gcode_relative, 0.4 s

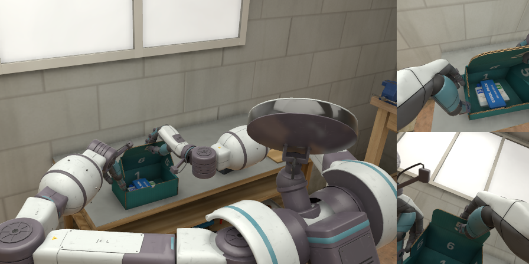R 771 66 1050, 78 22 -59, 61 -2 79, 0, tips 22 48 153, 31 66 155, 6 66 154. L 798 191 918, 0 -42 -91, -100 -9 4, 51, tips 21 -22 153, 30 -93 155, 6 -94 154. Base. Camera -423 693 1784, 73 -51 -45, -55 -83 5

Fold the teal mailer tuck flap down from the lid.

T1 G91 G1 X-10.8 Y0.4 Z-22.0 A-0.9 B-24.9 C0.1 S0.0
T2 G91 G1 X0.0 Y0.0 Z0.0 A0.0 B0.0 C0.0 S52.8
